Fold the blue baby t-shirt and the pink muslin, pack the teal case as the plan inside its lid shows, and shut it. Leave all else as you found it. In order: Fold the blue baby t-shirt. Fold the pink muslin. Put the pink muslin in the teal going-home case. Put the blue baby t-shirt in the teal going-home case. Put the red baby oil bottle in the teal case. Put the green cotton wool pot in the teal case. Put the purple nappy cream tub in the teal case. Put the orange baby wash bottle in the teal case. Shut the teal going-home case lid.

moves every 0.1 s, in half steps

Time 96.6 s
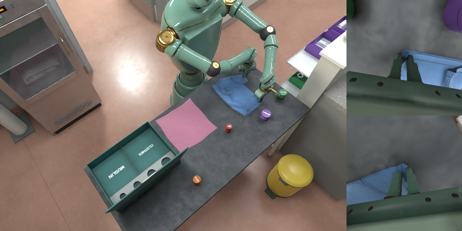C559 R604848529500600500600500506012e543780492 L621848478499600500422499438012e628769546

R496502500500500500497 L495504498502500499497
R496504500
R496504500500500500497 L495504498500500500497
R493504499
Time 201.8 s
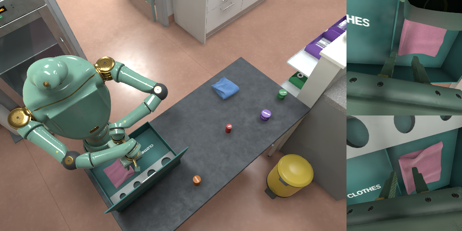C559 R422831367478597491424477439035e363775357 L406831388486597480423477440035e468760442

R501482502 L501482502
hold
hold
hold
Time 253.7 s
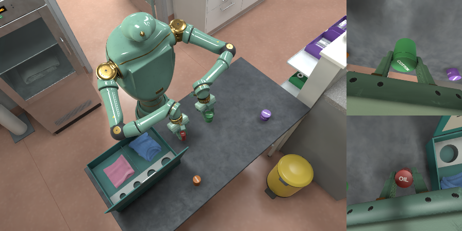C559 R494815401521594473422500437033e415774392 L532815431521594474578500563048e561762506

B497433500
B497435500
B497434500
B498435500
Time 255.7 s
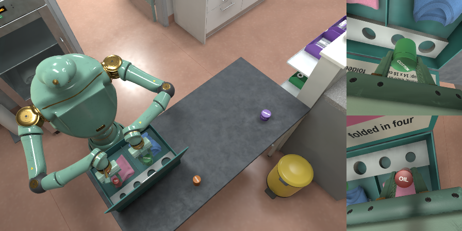C559 R410815339521594473422500437033e331774331 L448815370522594474578500563048e477762444

B500489500
B500494500
hold
hold
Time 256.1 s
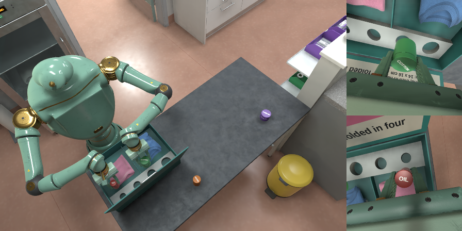C559 R408815338521594473422500437033e329774329 L446815368522594474578500563048e474762443

R503502497 L503504497
R506510489 L506510489
R509518481 L508518484
R512522478 L513522479
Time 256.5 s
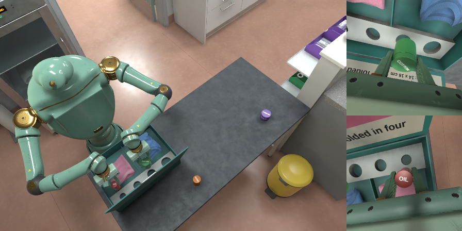C559 R409817336521594474422500437033e329776330 L447817366521594474578500563048e474764442

R513522475 L515524479
R513522475 L514524477
R513524479 L511526480
R510528483 L508530484
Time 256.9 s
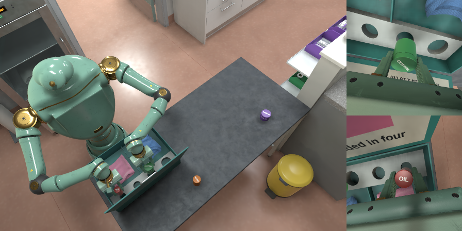C559 R412823330521594474422500437033e330779331 L450823361521594474578500563048e472767440

R506530489 L507532491
R504534494 L504534494
R501530497 L501528497
R501520497 L500520500
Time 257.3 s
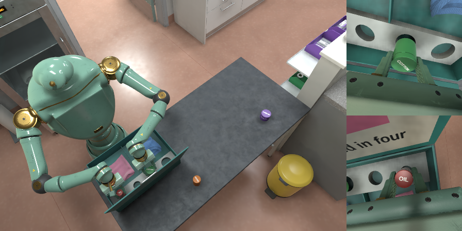C559 R413830328521594473422500437033e330782333 L451830359521594474578500563048e470771439

L500510500
hold
hold
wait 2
R500500500
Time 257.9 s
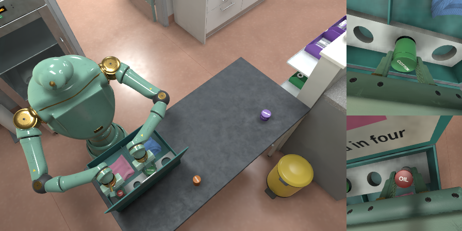C559 R413831328521594473422500437033e330783333 L451831359521594473578500563048e470772439

R498502501 L500500500
R497504499 L500502500
R497506499 L498506501
R500508500 L498508501
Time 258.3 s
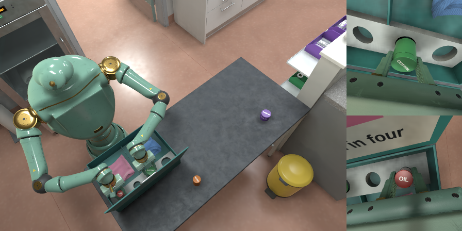C559 R413832328521594473422500437033e330783333 L451832359522594473578500563048e470772439

R501508502 L498508501
R500508500 L498508501
R498508501 L498510501
R498510501 L498510501
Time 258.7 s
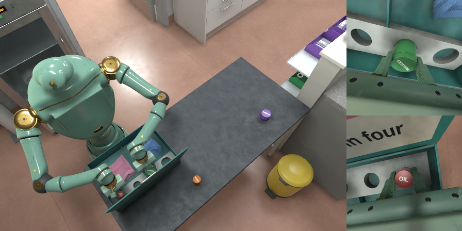C559 R413834328521594473422500437033e330784333 L451834359521594473578500563048e469774439

R498510501 L500510500
R501510502 L500510500
R501510502 L501510502
R501510502 L501510502
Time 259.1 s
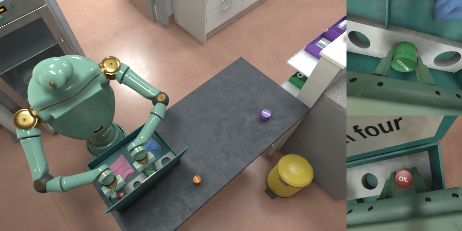C559 R413837328521594473422500437033e330785334 L451837359521594473578500563048e469775439

R498510501 L501510502
R498508501 L498510501
R500508500 L498508501
R500508500 L498506501
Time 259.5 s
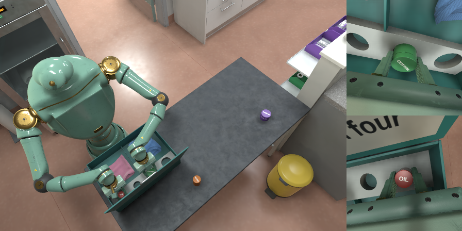C559 R413838328521594473422500437033e330786334 L451838359522594473578500563048e468776439

R500500500 L500500500
hold
hold
hold
hold
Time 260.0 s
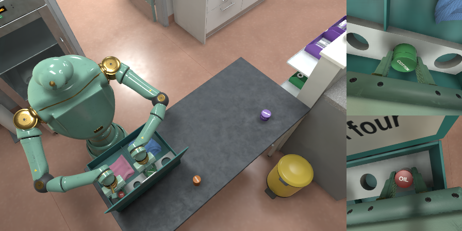C559 R413838328521594473422500437033e330786334 L451838359522594473578500563048e468776439

hold
R498500501500500500514 L498500501500500500514
R498500501500500500509 L498500501500500500507
hold
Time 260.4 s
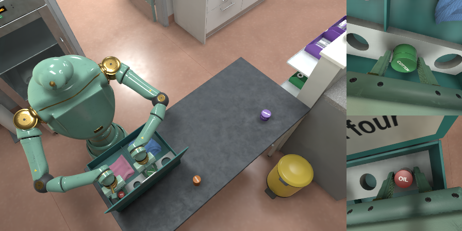C559 R413838328521594473422500437042e330786334 L451838359521594473578500563055e468776439

R500498500
R500498500500500500508 L500498500500500500508
hold
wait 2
R499496503 L499498503
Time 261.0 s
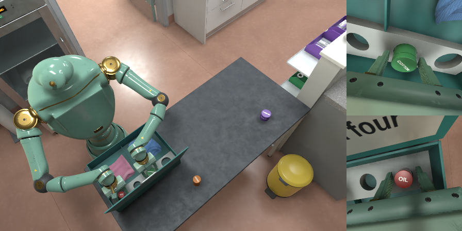C559 R413838328521594473422500437050e330786334 L451838359521594473578500563063e468776439

R496486506 L497492503
R492472508500500500503 L496484506
R488454514 L494476507
R485440517500502500500 L493470509500500500505
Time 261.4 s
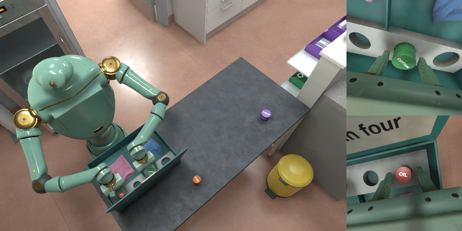C559 R412834329521594473422500437053e329784333 L451836360521594473578500563063e469774439

R484438518 L491466510
R481444512498506501500 L493466509
R479462502494516500500 L493468509
R476480495491528499503 L493468509
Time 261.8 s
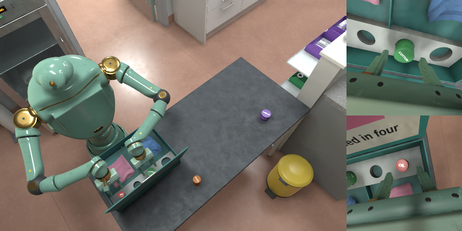C559 R409822332521594471420500440053e328778330 L449829362521594473578500563068e471771440

R474488489488532498500 L496470510
R471490488488534498503 L499474513500502500504
R471490488489534500500 L508478514
R471492488489534500500 L516484517500500500500
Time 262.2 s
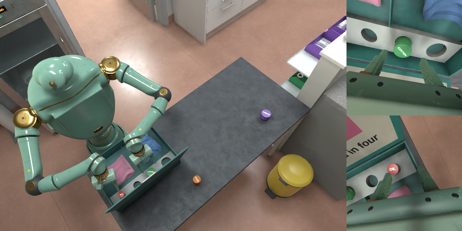C559 R402819329512590459407496464058e327775329 L449823364521594473578500562072e473768442

R472492490489532500500 L521488519
R471492488488532498504 L525490522499500498503
R471492488488534498500 L526490521
R469490489489534500500 L526490521
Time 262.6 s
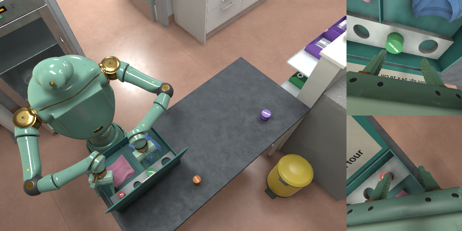C559 R396818327502586450401495487062e328771328 L454821369522594472578500562075e476766448

R472490490489534500500 L526492521
R472492490489534500503 L526492521497500499503
R470492491489532500500 L526490521
R470490491488532498500 L526490521
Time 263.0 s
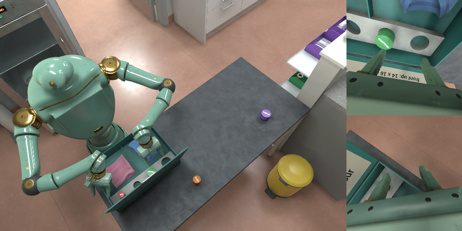C559 R390816324489582444401495512065e330765327 L460819373522593471578501562078e478765454

R470490491488534498500 L525492522
R470490491489534500503 L526492521499500498503
R470490491487534501500 L526492521
R471490493489532500500 L524492520
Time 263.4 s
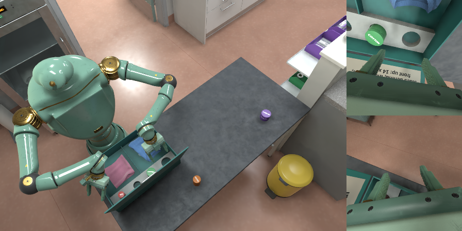C559 R384814322476577441407498536068e333756326 L465818377523593471578500562081e480764460

R476492495491526499500 L520492518
R481494497493520499500 L514494514
R490496498 L507496506
R496498500500504500500
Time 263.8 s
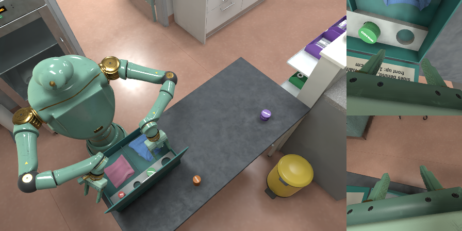C559 R380813321468574441413501549068e335751326 L469817380523593471578500562081e481764464

hold
hold
hold
B500503500
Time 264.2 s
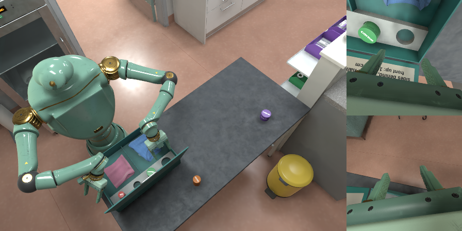C559 R380813322467574442413500549068e335751326 L469817380523593471578500562081e481764464

B501508500
B502514500
R503498501 L503500503 B502520500
B502526500
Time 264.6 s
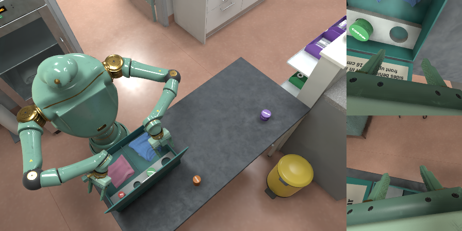C559 R386813325467575442413500549068e339751329 L474817384523593471578500562081e486763467

B503531500
B504536500
B505542500
B505547500
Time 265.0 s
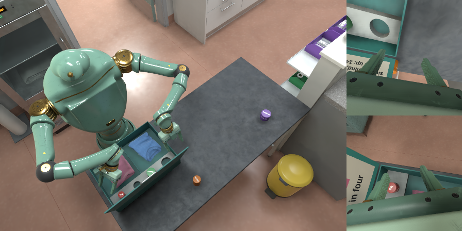C559 R399813334467575442413500549068e352751337 L488816392523593471578500562081e498763475

B505551500
B505555500
B506559500
B507562500
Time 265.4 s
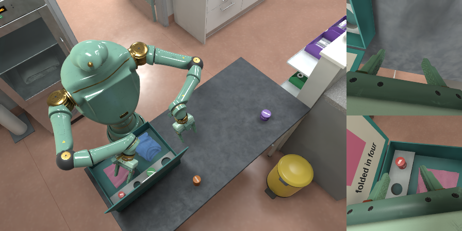C559 R419813347467575442413500549068e371751350 L508816405523593471578500562081e517763487

B507564500
B507565500
B507567500
B507568500
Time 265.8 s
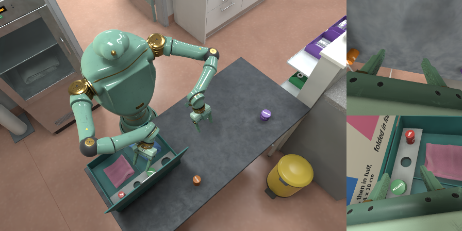C559 R443813362467575442413500549068e394751365 L531816420523593471578500562081e541763502

B507570501
B507569501
B507568500
B507566500
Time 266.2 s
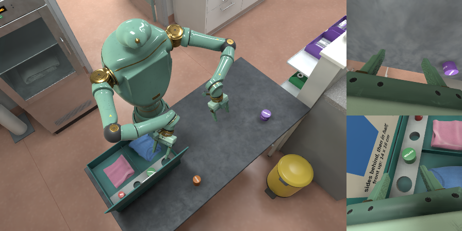C559 R467813378467574442413500549068e419751381 L556817436523593471578500562081e565763518

B506565500
B506563500
B506560500
B506558500
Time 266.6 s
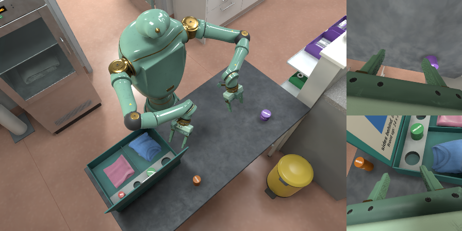C559 R489813392467574442413500549068e441751395 L578817451523593471578500562081e587763533

B506554500
B505549500
B505544500
B504540500
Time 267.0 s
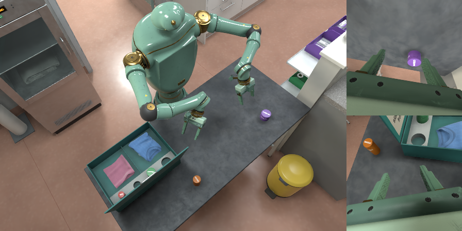C559 R506813403467574442413500549068e459751407 L595816462523593471578500562081e605764544

B504535500
B503530500
B502524500
B502518500
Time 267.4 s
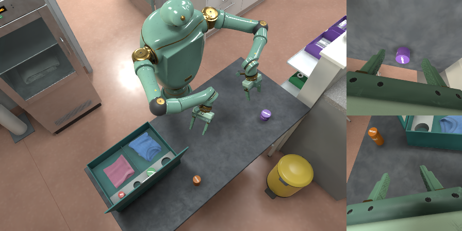C559 R516813410467574442413500549068e470751414 L605817468523593471578500562081e616764551

B502512500
hold
hold
hold
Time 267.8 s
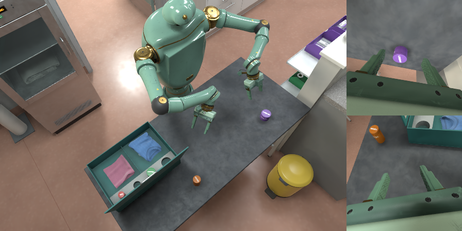C559 R518813410467574442413500549068e473751415 L607817469523593471578500562081e619764553

R500498485e497496499 L501500497
R505498470e495494498 L508506492
R507498449 L512510486
R507498434 L514512481
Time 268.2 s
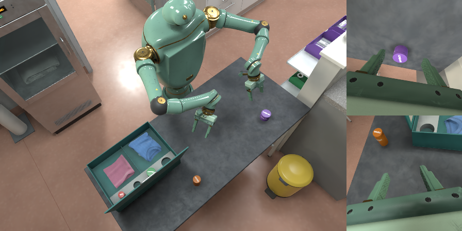C559 R519813403467575442413500549068e471751415 L609818467523593471578500562081e619764552

R507496428 L515512479
R508496425 L516512480
R509496429 L514512481
R508496427 L514512481
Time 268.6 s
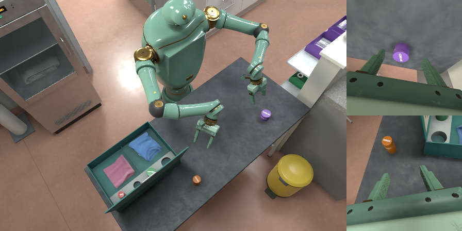C559 R521813387467575442413500550068e469756414 L612821463523593471578500562081e617766549

R508496427 L516512480
R508498427 L516512480
R508500432e507524506 L515512479
R503506434 L516512480
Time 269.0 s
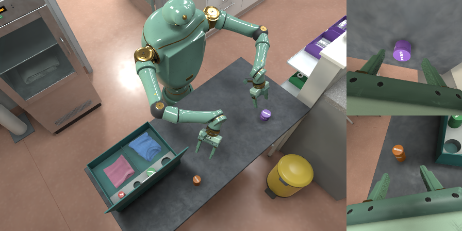C559 R522813372467575443413500550068e470760415 L615824458523593471578500562081e616768545

R495520441 L516510480
R488530446 L516510480
R483544453 L516512480
R480548456 L514512481499500498500
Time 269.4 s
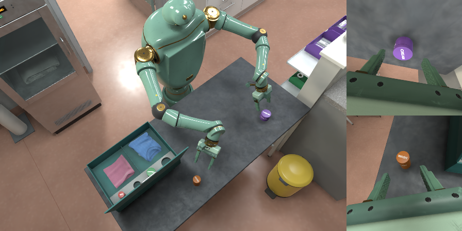C559 R520820361467575442413500550068e471765416 L619827454523593471578500562081e615769542

R481542465 L511508485
R485530476 L509506490
R494516490 L505502496
L502500499
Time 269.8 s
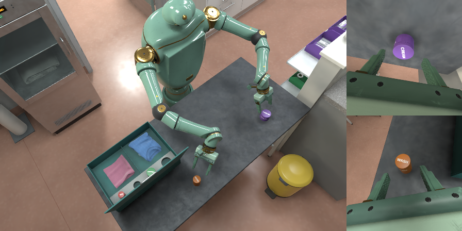C559 R517826356467575442413500549068e471768417 L620828452523593471578500562081e614770540

hold
hold
R495504493 L502504499
R493512488 L505512496
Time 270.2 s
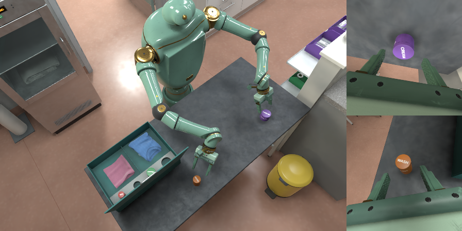C559 R517826356467575442413500549068e471768417 L620828452524593471578500562081e614770539

R489520483 L505520491
R487522479500500500497 L508526488500500500497
R485524474 L508528488
R485526476500498500495 L509528490500500500496
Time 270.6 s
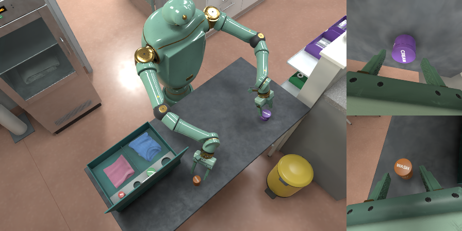C559 R514832351467575442413500549060e472770418 L622834449523593471578500562074e612773537

R486528478 L507528491
R488526477 L507528491
R490522480 L506524493
R493516488 L505516496
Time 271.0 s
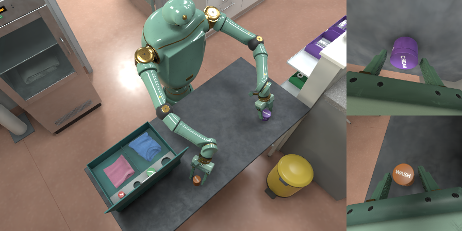C559 R512838346467575442413500549060e475773420 L624840447523593471578500562074e610775534

R496508495 L502508499
R497500499498500501497
hold
R500498500500500500492 L500498500500500500490
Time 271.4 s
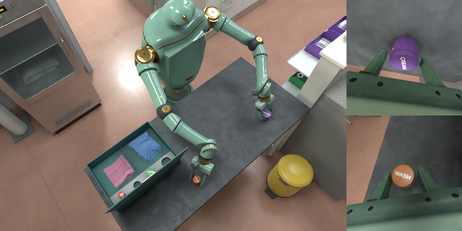C559 R511838346467574441413500549057e476773420 L624841447523593471578500562074e609776534

hold
hold
hold
R499498503500500500493 L498500501500500500493
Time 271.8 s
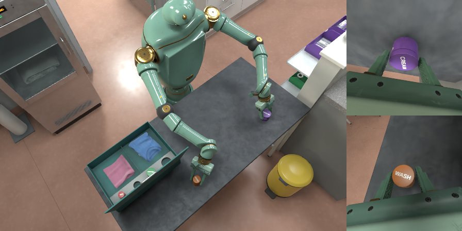C559 R511838346467574442413500549042e476773420 L624840447523593471578500562057e609776534

hold
R498500501
hold
R500500500500500500494 L499500503500500500493
hold
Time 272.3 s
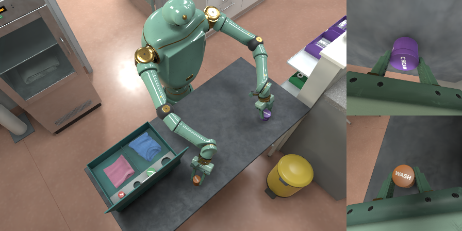C559 R511838346467574442413500549041e476773420 L624840447523593471578500562057e609776534

hold
L500500500
R500498500500500500490 L500500500500500500490
hold
hold
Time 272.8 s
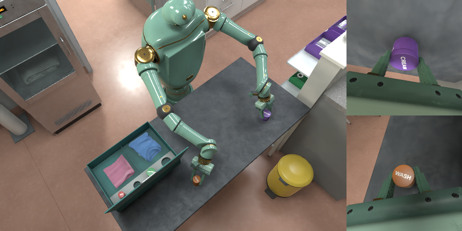C559 R511838346467574442413500549041e476773420 L624840447523593471578500562056e609776534

hold
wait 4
R504486509 L498492501
R510470518 L498482501
R516454528 L497470503
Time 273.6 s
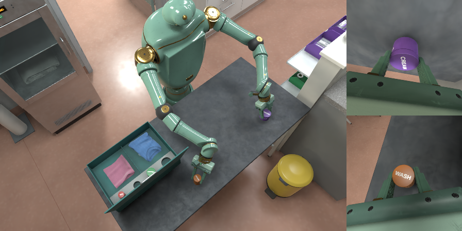C559 R512835347467574442413500549041e474772419 L624839447523593471578500562056e610775534

R523446540500498500500 L494464507
R530448550500494500500e479474487 L490462506
R533452558500492500500e487476490 L485466506
R534458560500492500500e493480494 L481472506
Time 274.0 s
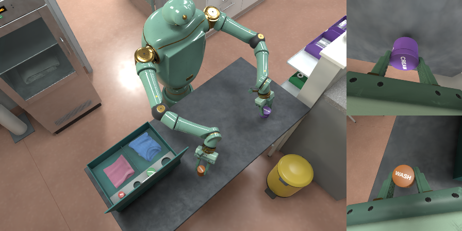C559 R519825357470574440411500545041e470767417 L622832448523593471578500562056e611772536

R535458559500492500500 L476474506
R533464558501490502500 L471480508
R529468559501486502500 L467484509
R525478559500478500500 L463486509
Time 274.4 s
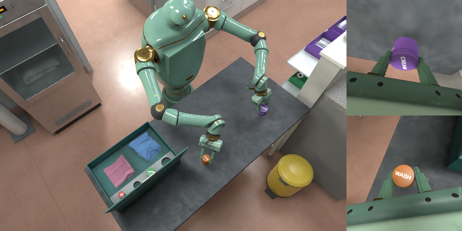C559 R525818367474574438408500539041e469764416 L617828449523593471578500562056e612771537

R520488559500470500500 L463484509
R518496558500468500500 L463484509
R516498558501466502500 L464484508
R519498561501466502500 L464484508
